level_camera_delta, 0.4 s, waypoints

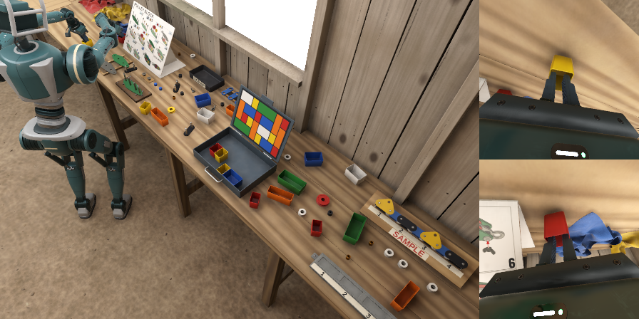R -748 1226 2055, 28 81 51, -88 0 48, 14. L -963 1225 1994, 16 96 25, -85 1 53, 14. Base. Camera 1274, 1 77 64, 100 -1 0

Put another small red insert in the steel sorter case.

R477431450493471503503 L478433470498531502504 B500500500
